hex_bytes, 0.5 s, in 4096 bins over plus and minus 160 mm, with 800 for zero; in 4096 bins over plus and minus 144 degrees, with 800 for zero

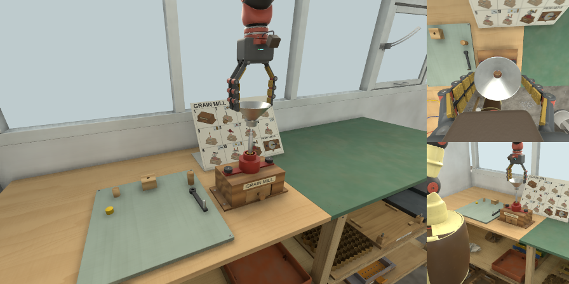R 115 130 597, 1 100 -1, 92 0 38, 109. Base. Camera 428, -1 38 92, 100 2 0

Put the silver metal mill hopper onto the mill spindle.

808807A568008008003E8800800800
